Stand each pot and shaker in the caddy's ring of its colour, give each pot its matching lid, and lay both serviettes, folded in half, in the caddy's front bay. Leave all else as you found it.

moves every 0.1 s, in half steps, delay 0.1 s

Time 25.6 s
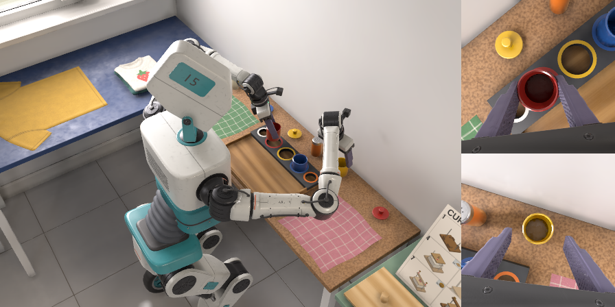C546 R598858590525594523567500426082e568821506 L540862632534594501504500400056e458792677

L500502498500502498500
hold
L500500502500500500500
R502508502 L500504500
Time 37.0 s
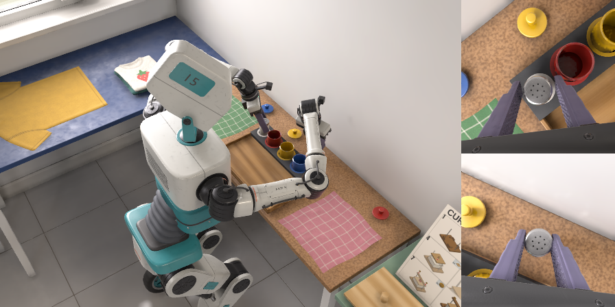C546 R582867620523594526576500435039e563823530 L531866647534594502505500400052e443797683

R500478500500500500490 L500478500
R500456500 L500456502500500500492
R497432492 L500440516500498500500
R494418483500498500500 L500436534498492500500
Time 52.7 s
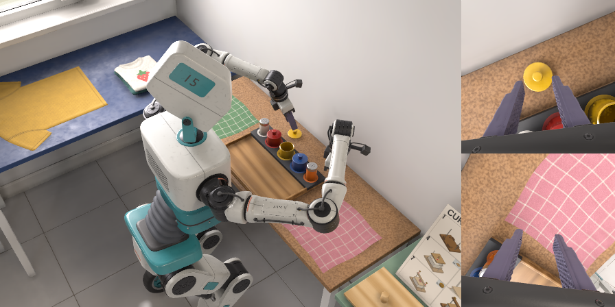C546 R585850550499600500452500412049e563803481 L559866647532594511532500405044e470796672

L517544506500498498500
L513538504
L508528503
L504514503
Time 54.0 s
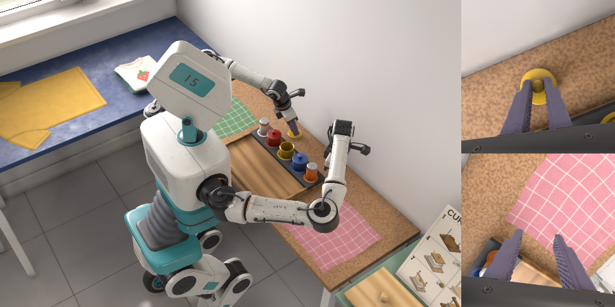C546 R585850550499600500452500412049e563803481 L562876648533594511532500405018e473801671

L500490500
L500470500
L500444500
L500422500
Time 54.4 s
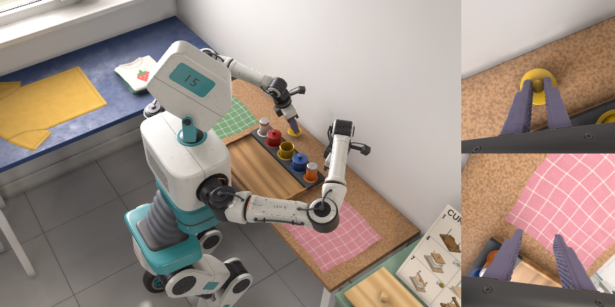C546 R585850550499600500452500412049e563803481 L562869648533594511532500405018e472798671

L497412490e493454491
L491412473500502500500
L484430452500506500500
L477458428500514500500
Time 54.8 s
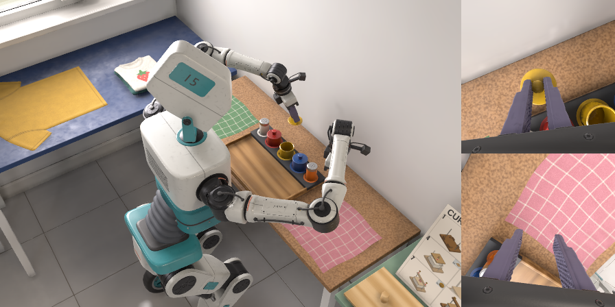C546 R585850550499600500452500412049e563802481 L560851642533594510530500405018e471789669

L473480413500518500500
L472492409500518500500
L471504411500518502500
L473514417500516502500
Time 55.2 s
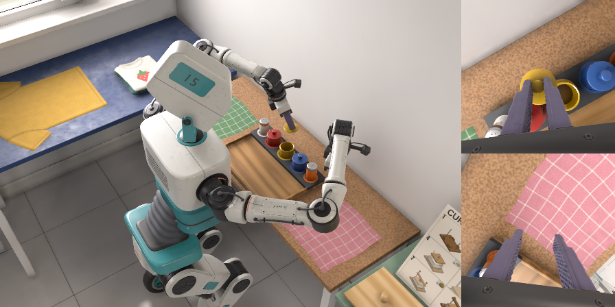C546 R585850550499600500452499412049e563802481 L554849623534594506517500401018e472786666

L480522438498512500500
L490532467498506500500e508506497
L497528490e504504500
L500514498
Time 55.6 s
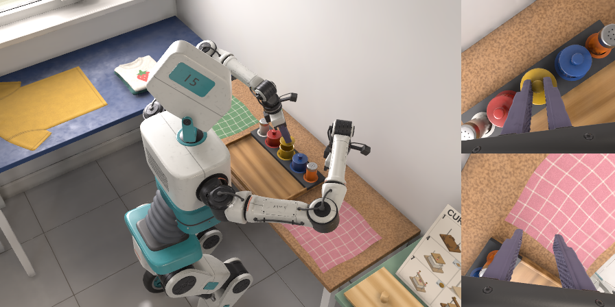C546 R585850550499600500452500412049e563802481 L551855614534594504511500401018e475787664

hold
hold
hold
L498508502
L499518504
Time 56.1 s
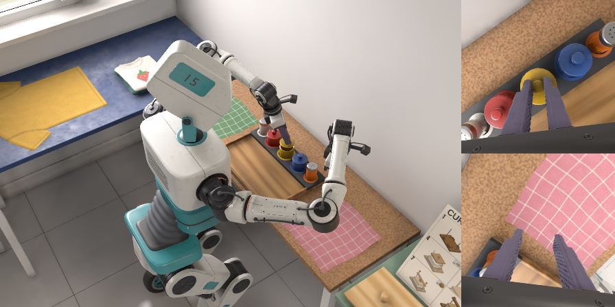C546 R585850550499600500452500412049e563802481 L551856614534594504511500401018e475787665

L500522504
L500520502
L500518500
L500514500
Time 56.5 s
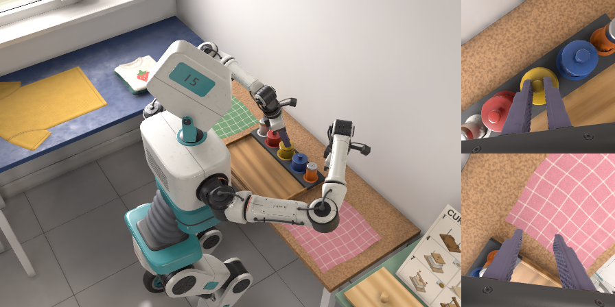C546 R585850550499600500452500412049e563802481 L551860614534594504511500401018e475789665

L500508500
hold
L500502500
hold
L500502500500500500513
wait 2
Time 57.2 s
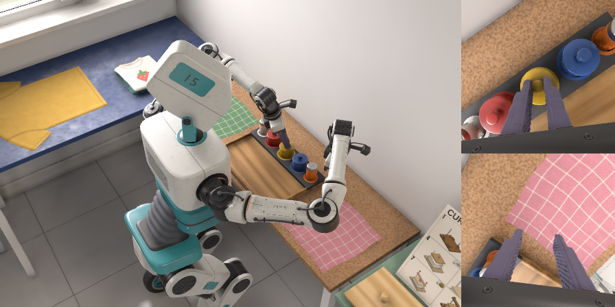C546 R585850550499600500452500412049e563802481 L551861614534594504511500401018e476790665

hold
hold
hold
L500496500
L500478500
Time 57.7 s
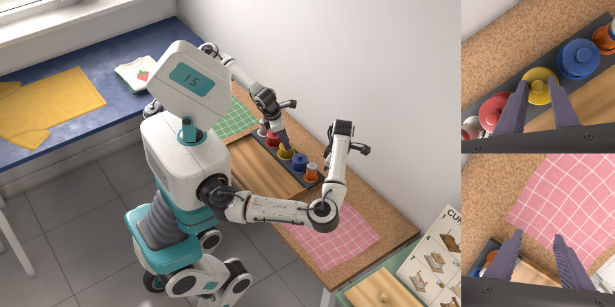C546 R585850550499600500452500412049e563802481 L551861614534594504511500401031e476790665

L500458500500498500518
L502452498496482500500
L501460496492464501500
L502478498490450501500
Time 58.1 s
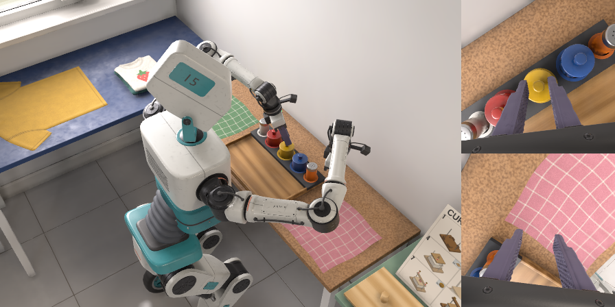C546 R585850550499600500452500412049e563802481 L551853614534594505521498402033e475785663

L500492496490440501500
L500498496490436503500e517480472
L499498494488436503500
L500500496488436501500
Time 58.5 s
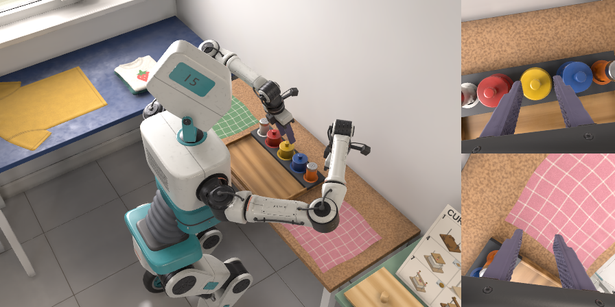C546 R585850550499600500452499412049e563803481 L551851613528595512562492422049e479782657

L499500494488438501500
L497498494488438501500
L497498494488436501500
L497500492488436501500
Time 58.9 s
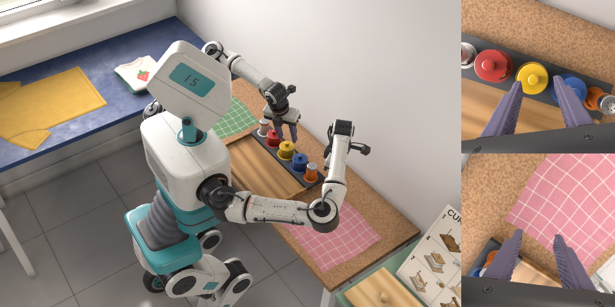C546 R585850550499600500452500412049e563803481 L550851612519597515591487462049e483781653

L499500492488436501500e511490478
L499500492488436501500
L499498492488436501500
L499498492488436501500
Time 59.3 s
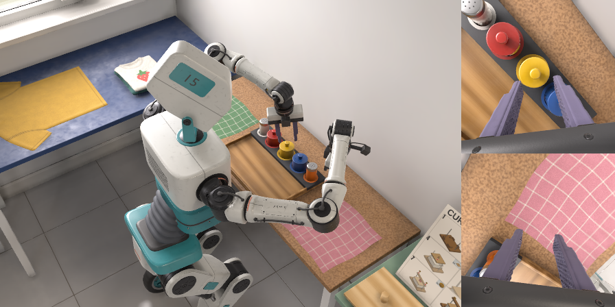C546 R585850550500600500452500412049e563803481 L550851610511599513599488511049e485779649

L499498492488438501500
L499500490488438503500
L501500490488436503500
L501498490488438501500
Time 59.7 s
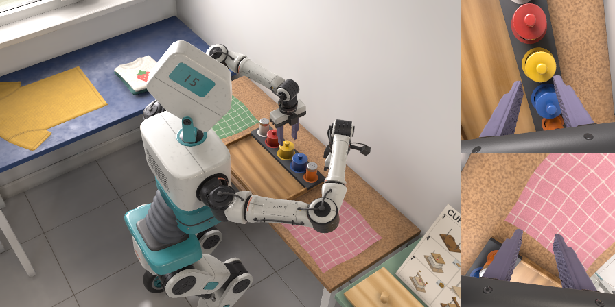C546 R585850550500600500452500412049e563803481 L550850608503600508581493558049e487780647

L501498490490440501500
L501498494492452501500e498492496
L501500496494468501500
L500500498496484500500
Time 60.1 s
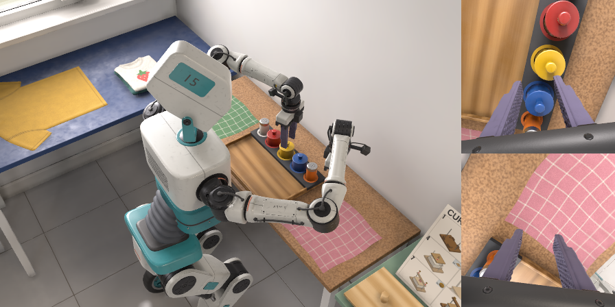C546 R585850550499600500452500412049e563803481 L550850607500600501552499585049e487779646

hold
hold
B500500499
B500500492
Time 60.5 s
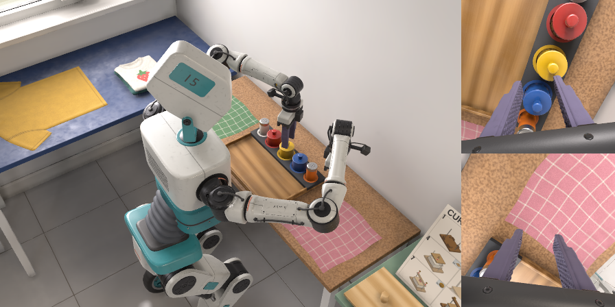C546 R585850550499600500452500412049e563803481 L550850606500600500548500588049e487779646

B500500478
R502500498 L500498498 B500500462
B500500448
R500500498 L502500498 B500500439
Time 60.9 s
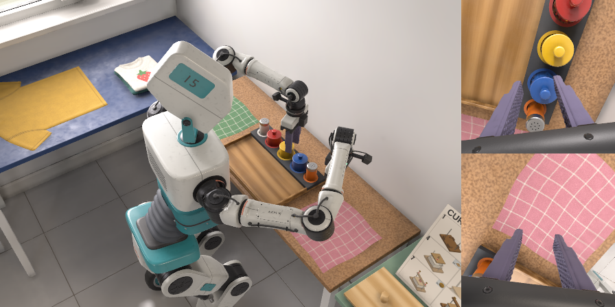C546 R584850535499600500443499418049e555803469 L555850595500600500558500582049e497779642

R500500498 L502500498 B500500434
R500500498500502500500 L500500498 B500500432
B500500434
B500500441
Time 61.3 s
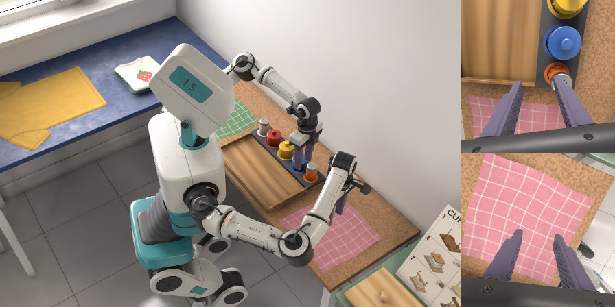C546 R578850507500600500426500432049e536803449 L562850572500600500573500568049e515779629

B500500451
R500500502 L500500502 B500500464
B500500479
R500500502
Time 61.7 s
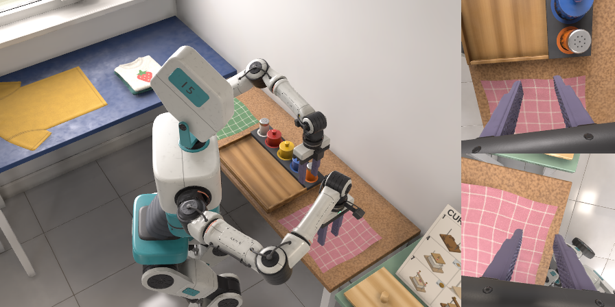C546 R572850493500600500419500441049e524803439 L564850558500600500581500559049e524779621

R500500504500498500500 L500500504
hold
L500500500
hold
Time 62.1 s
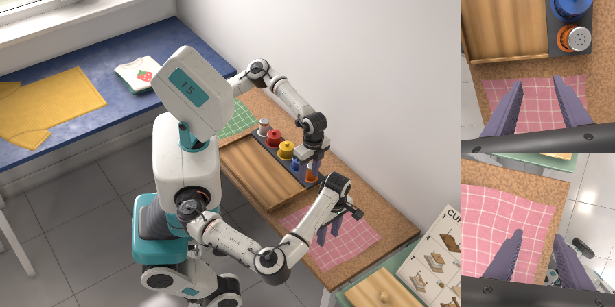C546 R572850493500600500420500441049e524803440 L564850559500600500581500559049e523779622

hold
R515508504500502500500 L503514490500502500500
R533520510 L507530475500504500500
R555532517500504500500 L511546462500508500500
R567538522500506500500 L513556456500510500500
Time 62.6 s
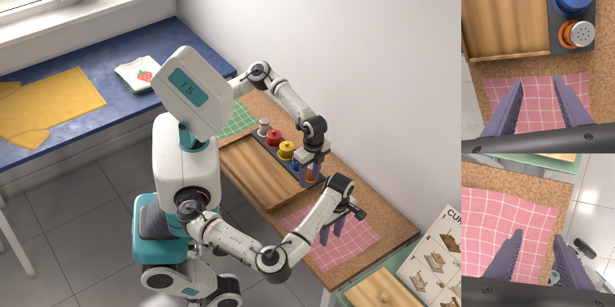C546 R578853495499600500419500442049e528804444 L565854555500600500582500557049e526782617

R573542523500508498500 L509548463500508498500
R571540521500508498500 L507532473
R555530517 L504514487
R538520511500502498500 L501504496
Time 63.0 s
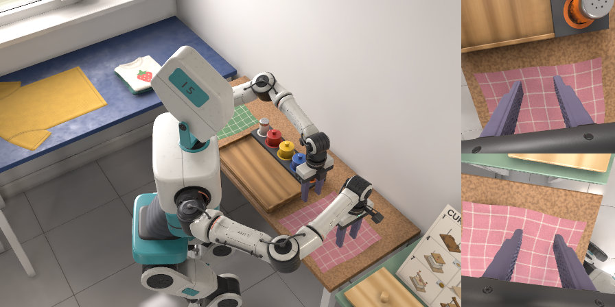C546 R593861499499600500416499446049e535806455 L567863548500600500585500553049e528787611

R519510506
R506504501
hold
hold
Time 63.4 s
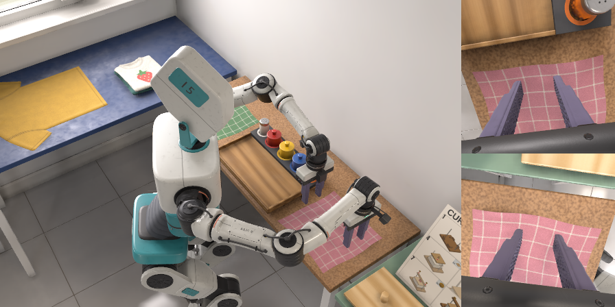C546 R596864500499600500415500447049e536807457 L567863548500600500585500553049e528787611

R500514502498502498500 L500516502500502500500
R500532502 L500534502
R500550504 L502550502
R499556504 L502558502
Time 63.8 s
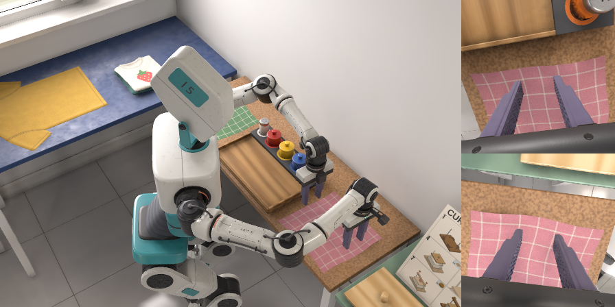C546 R597868501500600499415500447049e537810457 L567868548500600500585500553049e529790612

R498548502 L500550502
R500536500 L500536502
R500526500 L500524500
R500520502500500500468 L500518500498500502468
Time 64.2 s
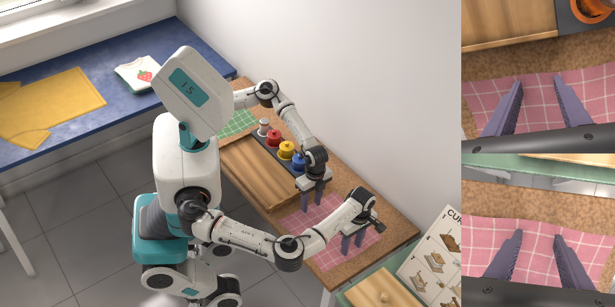C546 R596878501500600499415500447049e537814456 L567878548500600500585500553049e530794611

R500510500 L500512500
R500506500 L500508502500500500500
R500508500500500500500
L498510500
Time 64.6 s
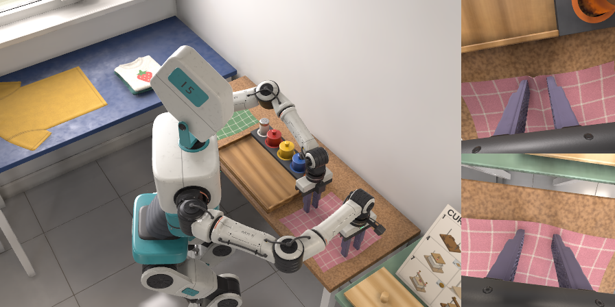C546 R596880501500600499415500448022e537814456 L567879548500600500585500553018e530795612

R500508500500500500497 L498510500500500502497
R500506500500500500491 L498508500500500502491
R500502500500500500492 L500504500500500500492
R502498500 L498500500
